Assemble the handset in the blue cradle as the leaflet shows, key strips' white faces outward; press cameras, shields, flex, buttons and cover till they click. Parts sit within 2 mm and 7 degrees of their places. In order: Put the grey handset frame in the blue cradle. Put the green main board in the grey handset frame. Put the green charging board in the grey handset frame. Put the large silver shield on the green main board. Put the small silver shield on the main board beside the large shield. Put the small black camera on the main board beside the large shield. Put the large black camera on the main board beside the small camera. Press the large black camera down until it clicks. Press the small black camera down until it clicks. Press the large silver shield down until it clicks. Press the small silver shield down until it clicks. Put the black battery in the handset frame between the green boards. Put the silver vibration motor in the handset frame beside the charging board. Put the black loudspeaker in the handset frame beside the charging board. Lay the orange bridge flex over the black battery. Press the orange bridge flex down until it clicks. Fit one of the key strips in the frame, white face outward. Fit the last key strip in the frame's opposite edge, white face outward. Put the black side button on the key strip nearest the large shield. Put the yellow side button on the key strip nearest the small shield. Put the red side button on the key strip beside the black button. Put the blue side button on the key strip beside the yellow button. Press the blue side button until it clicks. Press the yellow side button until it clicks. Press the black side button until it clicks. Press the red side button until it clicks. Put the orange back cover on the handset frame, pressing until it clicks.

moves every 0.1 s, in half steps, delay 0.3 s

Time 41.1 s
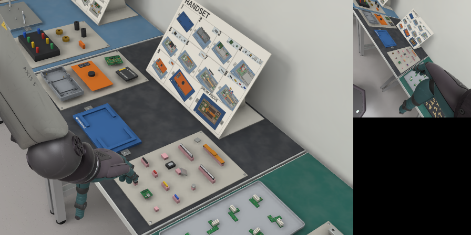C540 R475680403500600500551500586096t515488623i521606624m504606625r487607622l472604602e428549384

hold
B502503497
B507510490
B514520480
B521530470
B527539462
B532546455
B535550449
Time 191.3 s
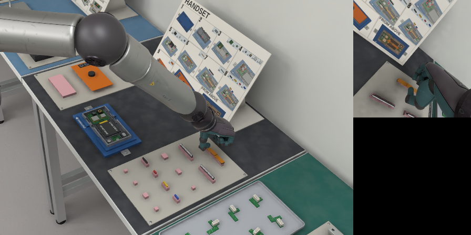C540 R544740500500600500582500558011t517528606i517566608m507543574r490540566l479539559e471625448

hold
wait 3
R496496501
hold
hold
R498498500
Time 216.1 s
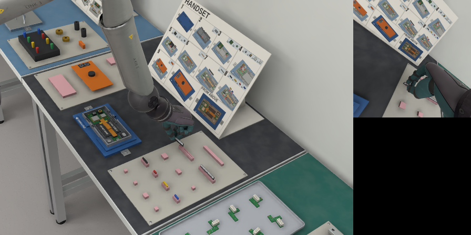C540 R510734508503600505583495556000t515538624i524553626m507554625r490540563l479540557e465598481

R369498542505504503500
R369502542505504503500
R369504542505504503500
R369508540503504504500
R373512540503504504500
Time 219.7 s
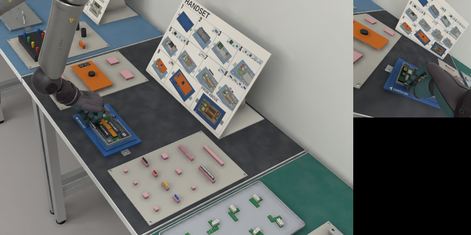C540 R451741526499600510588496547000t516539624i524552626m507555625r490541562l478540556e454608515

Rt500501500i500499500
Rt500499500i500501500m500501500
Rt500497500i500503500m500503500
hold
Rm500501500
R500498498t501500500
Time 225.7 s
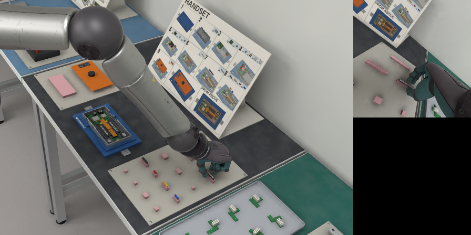C540 R539742479504600503582495557015t515532625i524562626m507562625r490540566l479539559e469619445

R498498498t500506500i500494500m499495500
hold
Rt500506500i499493500m500495500
R498498500t500505500i499493500m500495500
Rt500505500m500495500
Rt500501500i500497499m500495500
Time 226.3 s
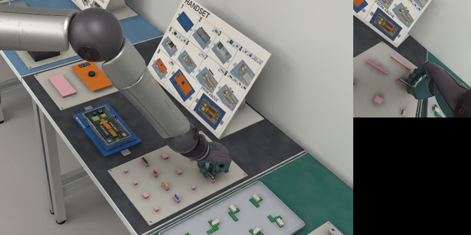C540 R539742479504600503582495557004t515537625i524556626m506557625r490540566l479539559e469619445

Rt500505498i500496498m500499499r500500499
Rr500501498l500500498
Rr500500497
Rr500500498l500500498
R498496500
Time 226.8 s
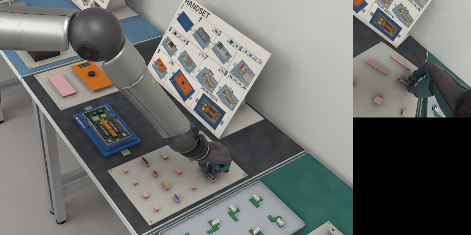C540 R539742479504600503582495557000t515538625i524553626m506554626r490540566l479539559e469619445

R498488500t501505499r499501499l500501499
R498476500
R496464501
R496460501
R496470501
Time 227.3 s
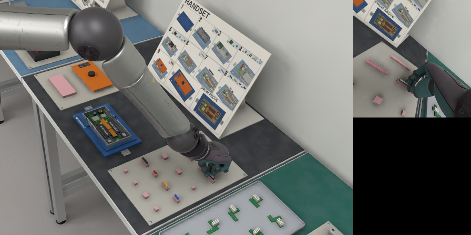C540 R539741479504600503582495557000t515539625i525553626m506555625r490541563l479540557e469617445

hold
hold
hold
hold
hold
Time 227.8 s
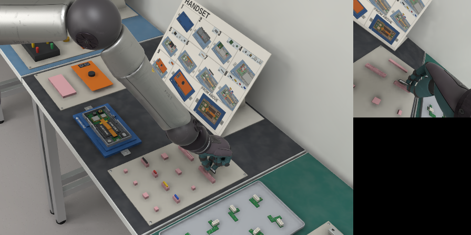C540 R539736479504600503582495557000t515539625i525553626m506555625r490541563l478540556e469613446

hold
hold
R496498503
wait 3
R494496503500506498500e493506471
R483500509500510502500e496498487
R480498512500514502500e506480546
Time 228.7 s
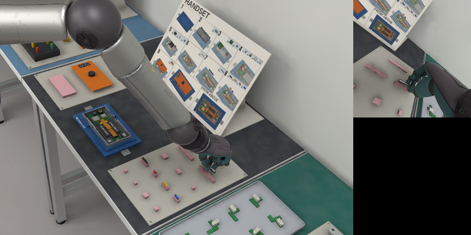C540 R539736479504600503582495557000t515539625i525553626m506555625r490541563l478540556e469613446

R478494516500520500500e511462600
R477492520498528498500e509456628
R475490520497536496500e501460638
R467490522496544499500
R466488524498548498500
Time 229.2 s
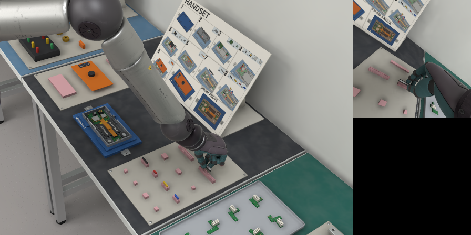C540 R536736482504600503588495548000t515539625i525553626m506555625r490541563l478540556e469608455

R462488529498550498500
R460488529498552498500
R458492529496552499500
R458492529496552499500
R459492531496552499500
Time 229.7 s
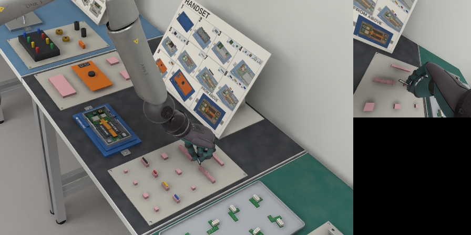C540 R529734487505600500598495518000t515539625i525553626m506555625r490541563l478540556e466603485

R459494531498550500500
R459494531498550500500
R459496531498550500500
R459498531498552500500
R459498533498552500500
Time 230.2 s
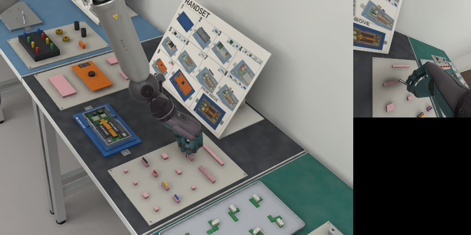C540 R521733493504600496598495483000t515539625i525553626m506555625r490541563l478540556e453605515

R459498533498552500500
R459498535498550500500e374594598
R459498533498550500500
R461498531498550500500
R460498529498550500500
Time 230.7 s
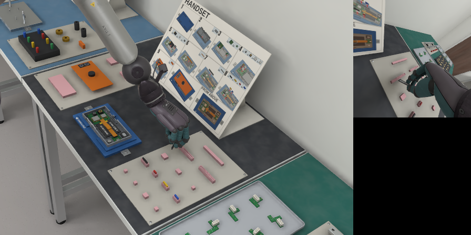C540 R514733498503600494588495453000t515539625i525553626m506555625r490541563l478540556e435616536

R460500529498550500500
R460500529498550500500
R462500529498550500500
R462500527498550502500
R462500527498550502500
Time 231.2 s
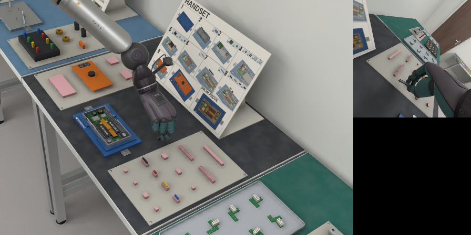C540 R505732506500600493564494423000t515539625i525553626m506555625r490541563l478540556e413634548

R460500527498550502500
R460498529498550502500
R460500529500550502500
R460500527500550502500
R462500527500550502500
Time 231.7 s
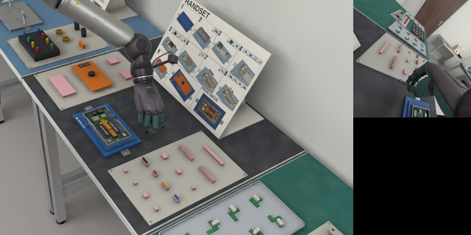C540 R498733511497600492537494407000t515539625i525553626m506555625r490541563l478540556e410639549

R462500527500550502500
R462500527501550504500
R460502527501550504500e525508492
R460502527501550504500
R460502529500550502500
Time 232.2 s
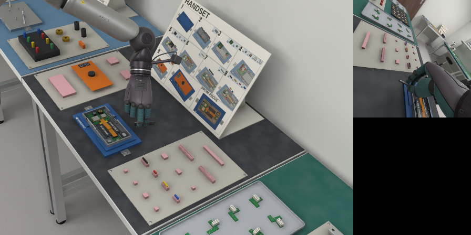C540 R489733518493600494499494400000t515539625i525553626m506555625r490541563l478540556e412639548

R460502527500550502500
R462504527500550502500
R460504527500550502500
R462504527502550502500
R460506527502550502500
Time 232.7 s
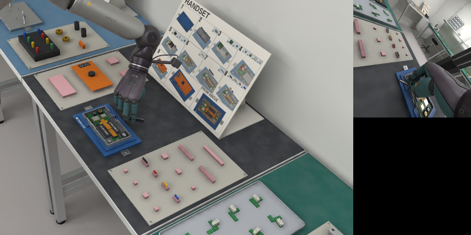C540 R481734524490599497465493407000t515539625i525553626m506555625r490541563l478540556e416639546

R460506527502550502500
R460506527503550504500
R460506527502550502500e513498496
R462506527502548502500
R464506524502544502500
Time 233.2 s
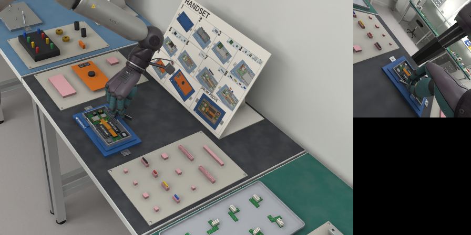C540 R473735530489599501435494425000t515539625i525553626m506555625r490541563l478540556e420638545

R469504519502538502500
R478502514500528502500
R487500506500518502500
hold
hold
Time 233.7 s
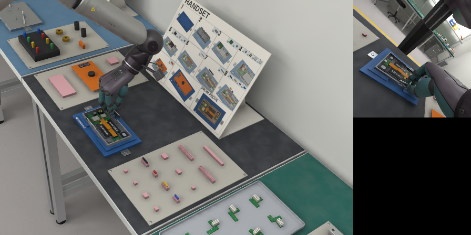C540 R466736535489599505417494445000t515539625i525553626m506555625r490541563l478540556e421636545

hold
R500500498
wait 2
R497504496500504500500
R497508496500506500500
R497510496500510500500
R500510498
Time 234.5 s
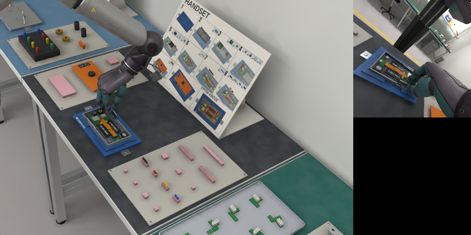C540 R465736536489599505414493450000t515539625i525553626m506555625r490541563l478540556e422636544

R500512498502506500500
R500512498
R500510498
R502506500
R502506500
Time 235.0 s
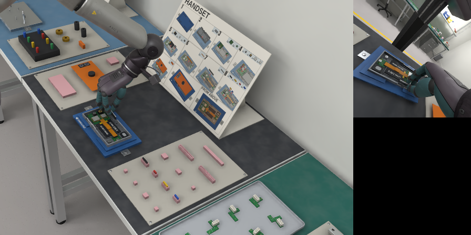C540 R465738536489599506411493454000t515539625i525553626m506555625r490541563l478540556e423637544

R502508498
R501506496498500498500
R503504493
hold
R503500493498500498500
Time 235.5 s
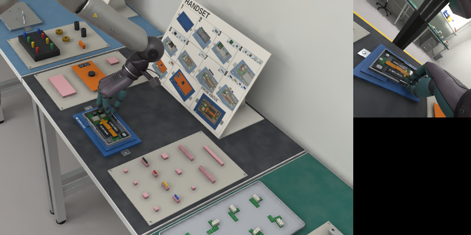C540 R465741536489599506411493455000t515539625i525553626m506555625r490541563l478540556e424638543

hold
hold
hold
Rt502503499i499498500
Rt500501500i500499500m500499500
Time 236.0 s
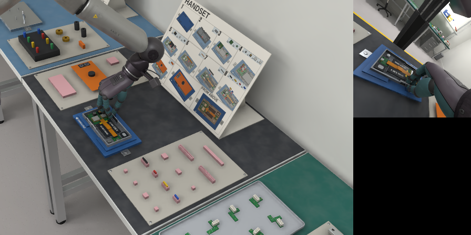C540 R466741536490599505411493455000t514539625i525553626m506555626r490541563l478540556e424639543

Rt500498500i500502500m500502500
Rt500496500i500504500m500504500
Ri500504500
Rm500501500
hold
hold
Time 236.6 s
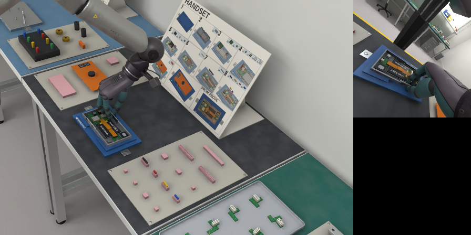C540 R466741535490599505411493455005t513536625i524555626m506558626r490541563l478540556e424639543

Rt501500500i500501500r500500501
R500492498
R498484498500500498500
R498470498497500494500l500500501
R498458498496500488500m500499500r500500501e466474518
R496454499493500485500t500501500r500500502l500499502
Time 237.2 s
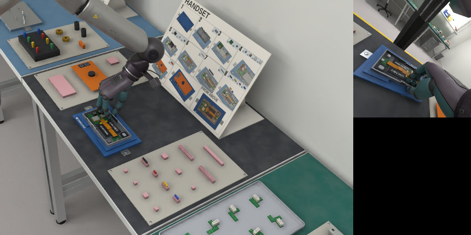C540 R466741535490599505411493455008t514535625i525557626m506558626r490541563l478540556e424638543

R496460499493500485500l501499502
R498474500i499500500
R500486498497500494500r500500501
hold
hold
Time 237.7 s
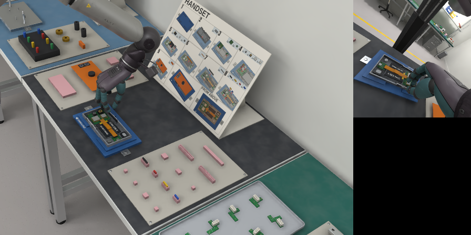C540 R466733536498600501411499455007t514536625i525558626m506557626r490541565l479539559e417633547

hold
hold
hold
R501500496
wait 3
R500486498
